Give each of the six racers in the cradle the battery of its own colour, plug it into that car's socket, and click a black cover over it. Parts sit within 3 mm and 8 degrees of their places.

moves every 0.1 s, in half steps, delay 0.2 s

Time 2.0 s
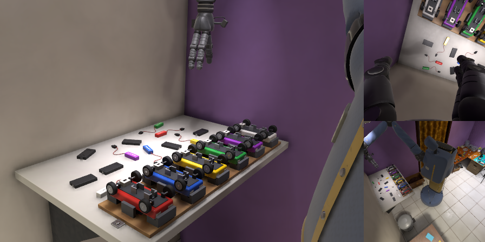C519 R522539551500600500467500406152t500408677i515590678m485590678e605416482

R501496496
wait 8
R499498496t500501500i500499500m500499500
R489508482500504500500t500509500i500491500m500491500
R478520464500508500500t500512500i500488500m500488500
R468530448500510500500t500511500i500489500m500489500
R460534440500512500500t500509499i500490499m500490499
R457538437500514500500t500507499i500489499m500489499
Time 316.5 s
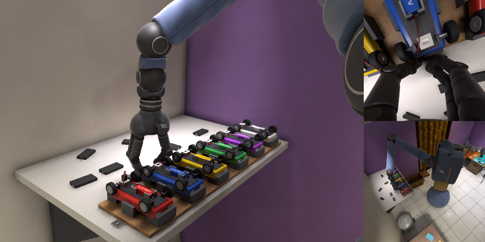C519 R481604450498600497413497451009t500483676i515518679m485511678e568449463

Rt500503500i500496499m500499499
Rt500503499i500496499
Rt500503499i500496499m500499499
hold
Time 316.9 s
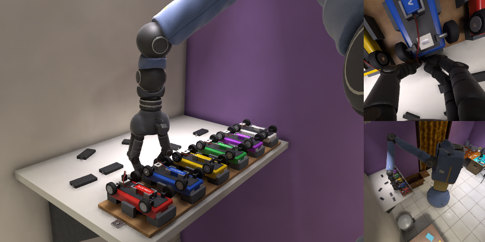C519 R481604450498600497413497451005t500485676i515516678m485509677e568449463

hold
hold
hold
hold
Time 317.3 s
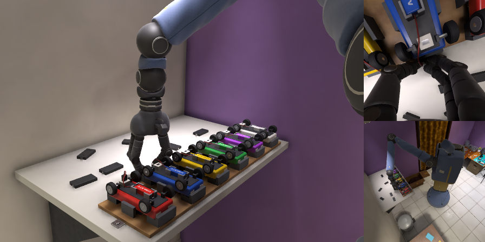C519 R481604450498600497413497451002t500486675i515514678m485509677e568449463

hold
R501494498503500497500
R499490498507500496500
R495486496513500491500
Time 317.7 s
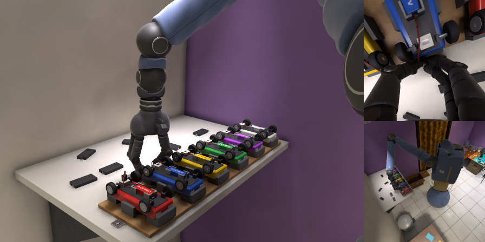C519 R481604450499600498413498451002t500486675i515514677m485509677e567449463

R495482496516500488500
R494480494519500487500t500501501i500499501m500499501
R495482494519500487500t500502501i500497501m500498501
R497488495513500491500t500503501
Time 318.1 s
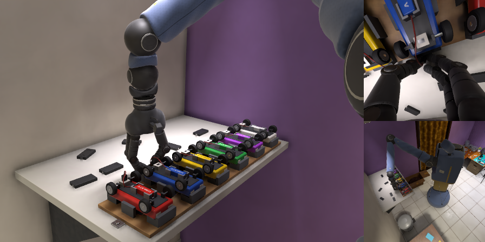C519 R480601450506599509413509451002t500486676i515513677m485509677e559448462

Rt500504500i500495500
R503496497t500501500i500499500
Rt500503499i500497499m500497499
R502496499i500497499
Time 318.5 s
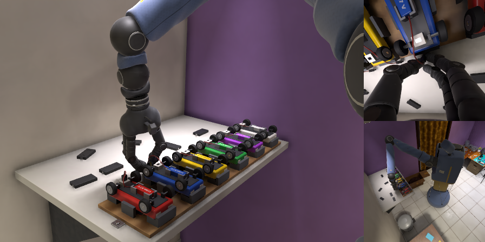C519 R480600450510598514414515452000t500490676i515509678m485507678e553447461

hold
Rt500502499
R502496499
hold
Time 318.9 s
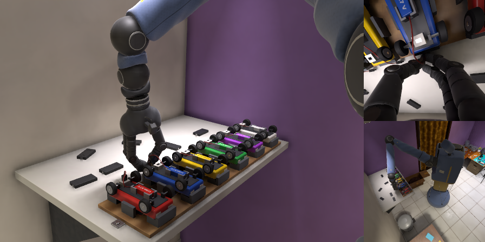C519 R479600450510599514414515452000t500491676i515507677m485505678e553447461

hold
R502498499
hold
R502496499498500499500
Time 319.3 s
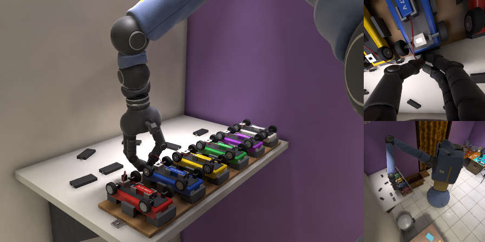C519 R480600450510599514414515452000t500491676i515507677m485505678e553447461

R501494498495500496500
R500494500494500494500
R500494500492500493500e484504499
R500494500492502493500
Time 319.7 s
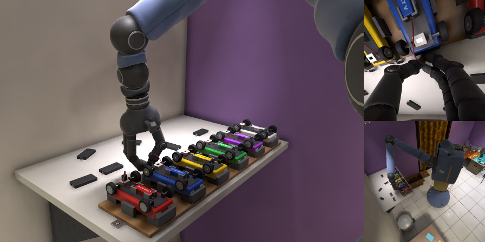C519 R480599450513599510414516451000t500491676i515507677m485505678e553447461

R498492499492502493500
R498492499492500493500
R500494500492500491500
R500494500492502491500
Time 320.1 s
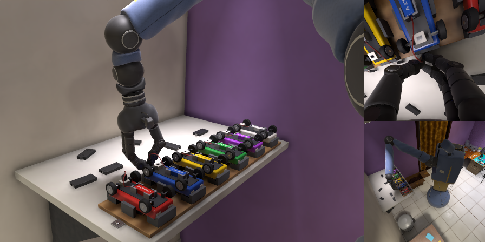C519 R479599450517598505415517451000t500491676i515507677m485505678e550447460

R500494500492502493500
R500494500494500494500
R500494500494500494500
R501492498492500493500
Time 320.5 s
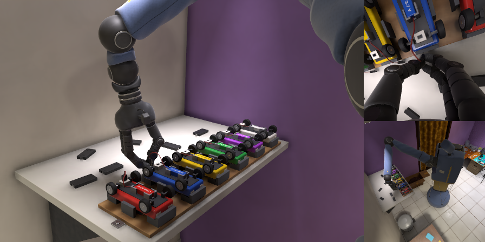C519 R479598450524597498415520450000t500491676i515507677m485505678e547448460

R501488498491500495500
R501482496492502500500
R499478496491502503500
R500476494490500505500
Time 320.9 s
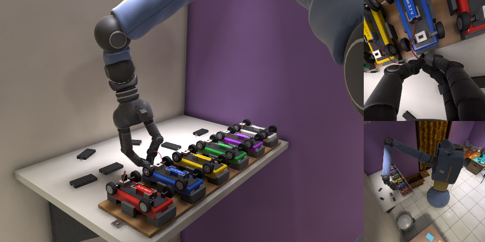C519 R479596450526596493416519450000t500491676i515507677m485505678e547448460

R499476491490500505500
R495482484492500506500
R489492476
R485498473
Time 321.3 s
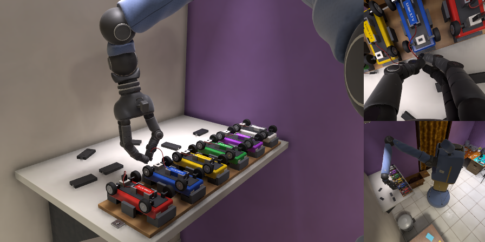C519 R478592447522597486415511449000t500491676i515507677m485505678e552448461

R485500473
R490500478
hold
R501498496
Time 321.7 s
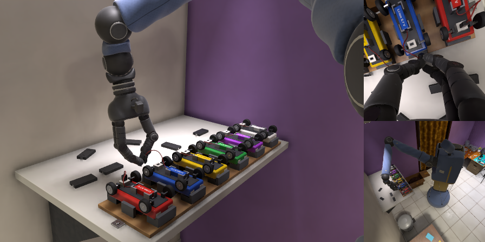C519 R475592443522597486415512449000t500491676i515507677m485505678e550450462

hold
hold
hold
hold
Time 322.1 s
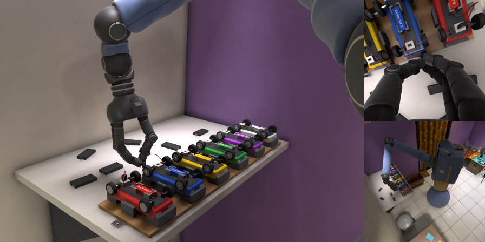C519 R475593443522597486415512449000t500491676i515507677m485505678e550450462

R501496496
hold
hold
hold
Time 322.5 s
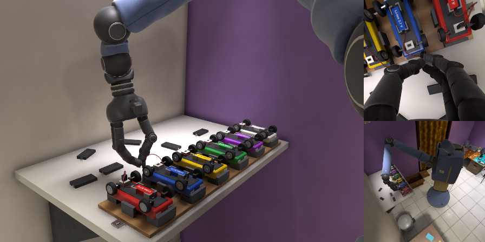C519 R474593442522597486415512449000t500491676i515507677m485505678e550450462

R504496499t500501500i500501500m500500499
Rt500496500i500505500m500505500
R504498501495500503500t500491501i500509501m500511501
R503500503489498503500t500490501i500510501m500512501
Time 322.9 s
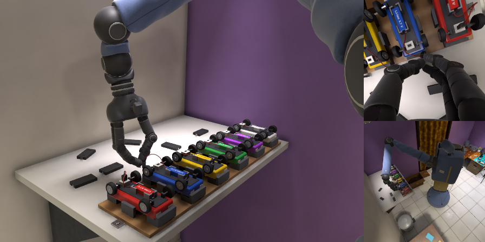C519 R475592443522597486415511449000t500491676i515508677m485506677e550450462

R503502503486498504500
R503504503486498504500t500496500
R504506501487498502500
R506508500489500501500
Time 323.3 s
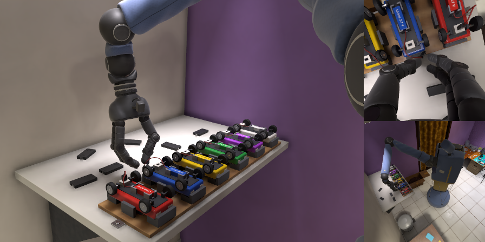C519 R475594443519595477415504447014t500481677i515517678m485518678e554453464

R507506498
R508504494
R506500494500500500500
R503498497
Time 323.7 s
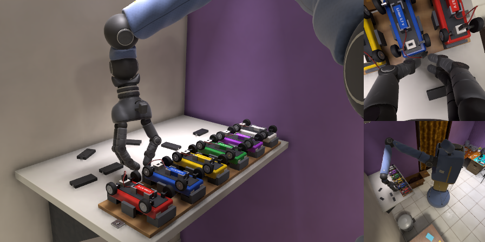C519 R476596443519594472415501447015t500480676i515518678m485518678e555455465

hold
hold
hold
R502494499503500505500
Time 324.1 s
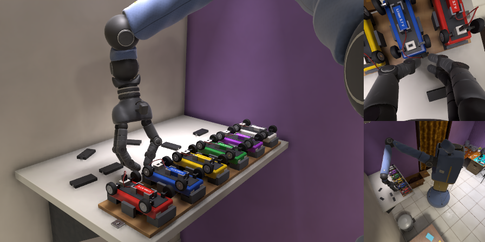C519 R476596443519594472415501447015t500480676i515518678m485518678e555456465

R502492499505498510500
R502490499506498514500
R501490498506500514500
R501490498506500514500
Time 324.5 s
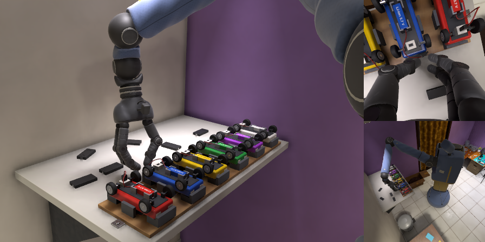C519 R476595443514596475416498446015t500480676i515518678m485518678e560454465

R501490498504498514500
R502490499504498514500
R502492499507498512500
R502492499507500512500
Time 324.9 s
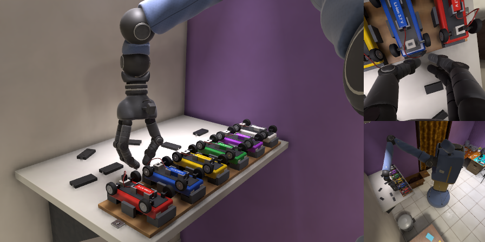C519 R475594443503598479417491445015t500480676i515518678m485518678e568452465

R502490499506500514500
R502490499506498514500
R505488497506496514500
R515472500502488515500
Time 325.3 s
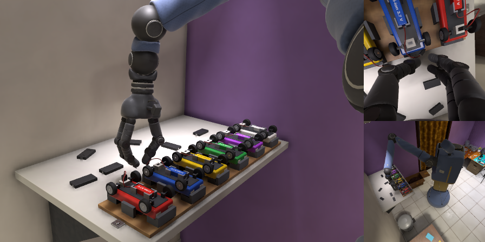C519 R475592443493598484419485443015t500480676i515518678m485518678e575450464

R530454499495480517500
R546450493490474518500
R557458484490472518500
R562476475493474517500e569470471
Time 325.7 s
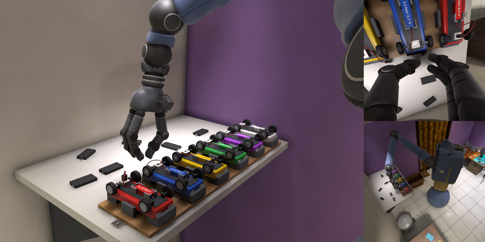C519 R482584443484596479431474433015t500480676i515518678m485518678e588443459

R564492469494480513500e558478474
R548508473496486507500e537496488
R531518482497492503500e518508501
R516514490498496501500
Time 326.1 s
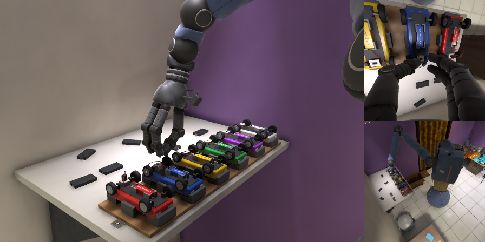C519 R493584437480594473443466425015t500480676i515518678m485518678e602438453

hold
hold
hold
R502500499
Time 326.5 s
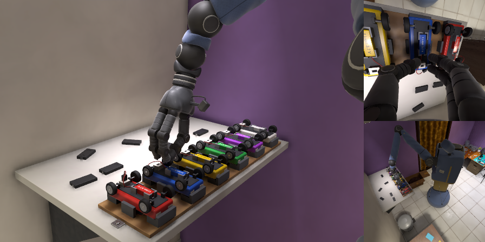C519 R494586436480594472444465425015t500480676i515518678m485518678e603438454

R502504499
R501508498
R501508498502498501500
R501508498
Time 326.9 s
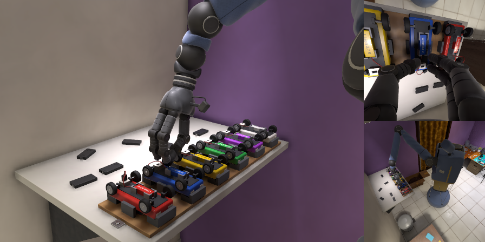C519 R494587436480594472444465425015t500480676i515518678m485518678e602439454

R501508498
R501508498
R501508496
R499504496
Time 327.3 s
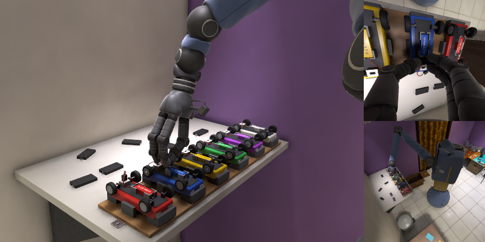C519 R494589436480594472445466424015t500480676i515518678m485518678e601440455

R498500493
R494496492
R493494489
R493492489
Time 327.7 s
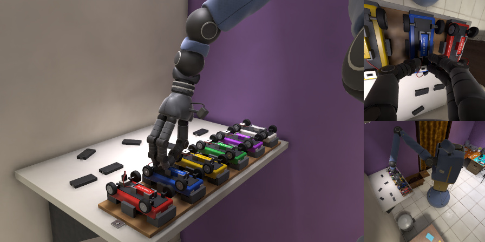C519 R493590435480594472445466424015t500480676i515518678m485518678e600441456

R495492490
R495492490
R495492490
R495492490
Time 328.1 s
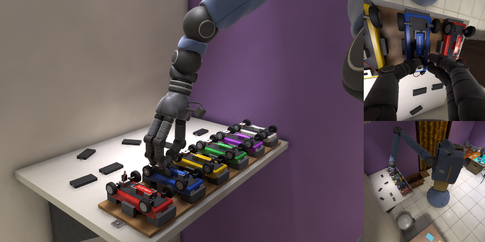C519 R492589434480594473445466424015t500480676i515518678m485518678e599441456

R495492490
R495492490
R495492490
hold
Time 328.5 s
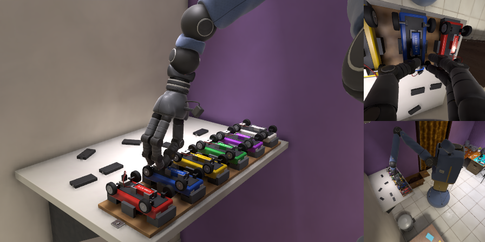C519 R490588432480594473445466424015t500480676i515518678m485518678e599441456

hold
R501498498
hold
R501496498
R503484505
R502472515
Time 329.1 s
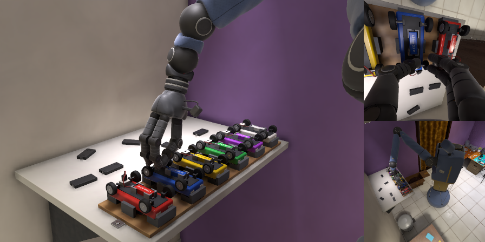C519 R490588431480594472445466424015t500480676i515518678m485518678e598442457

R496476532
R489490545
R482502551
R482508547
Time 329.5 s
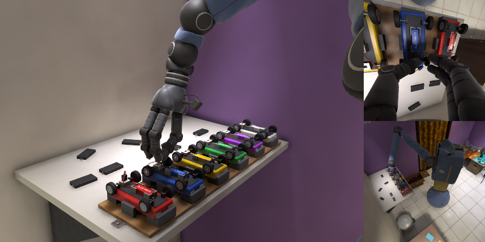C519 R488584438480594472445466424015t500480676i515518678m485518678e599440456

R487514529
R494520513
R498514501
R501504498
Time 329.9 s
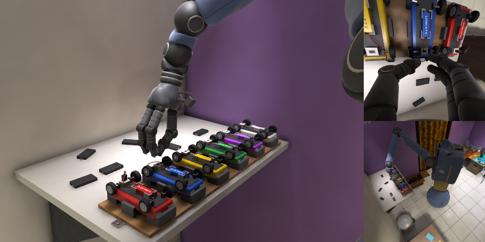C519 R485588445480594472445466424015t500480676i515518678m485518678e596443458

hold
hold
R502498499
R501502496
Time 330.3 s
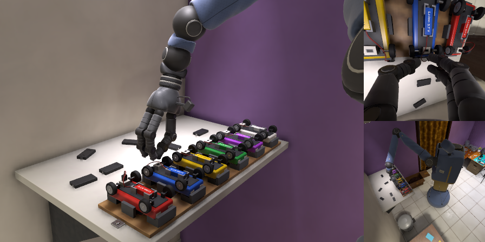C519 R485588445480594472445466424015t500480676i515518678m485518678e595444458

R501508496
R502508494
R502506494
R499500489
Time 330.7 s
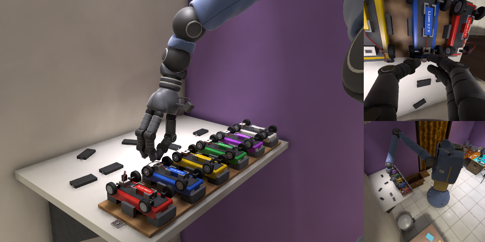C519 R485590445480594472445466424015t500480676i515518678m485518678e595445459

R498498487
R498496487
R497494489
R497492489
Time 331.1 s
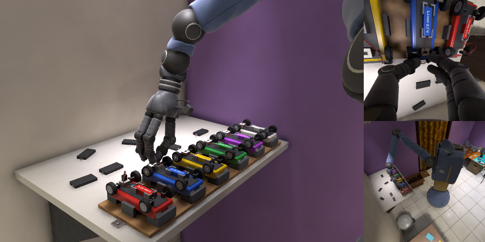C519 R484591443480594472445466424015t500480676i515518678m485518678e594445460

R497492489
R497492489
R497492489
R497492489
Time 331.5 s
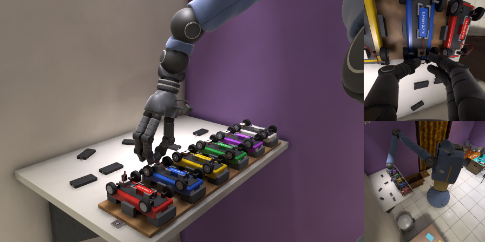C519 R484590441480594473445466424015t500480676i515518678m485518678e594445460

R495492488
R495494488
R495494488
hold
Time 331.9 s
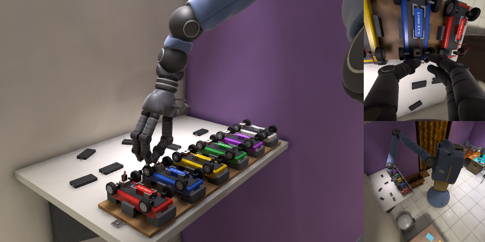C519 R482589439480594472445466424015t500480676i515518678m485518678e593445460

hold
hold
R492492506
R481490513
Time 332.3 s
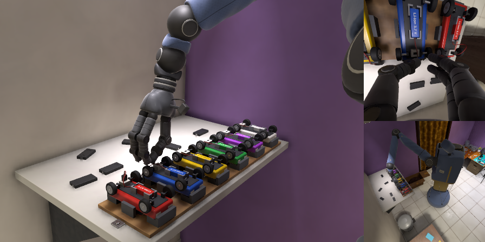C519 R482588438480594472445466424015t500480676i515518678m485518678e593446460

R480492517502502494500
R480496517505506489500
R483500509509508484500
R484504504510508482500
